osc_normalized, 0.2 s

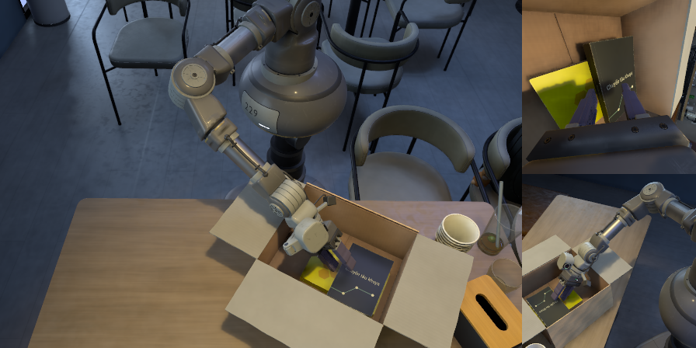R 339 459 809, -18 71 -69, -16 67 73, 46. Camera 861 653 1723, -49 -44 -75, -69 72 3

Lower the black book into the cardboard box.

[0.010, -0.034, -0.001, 0.000, 0.000, 0.000, 0.03]
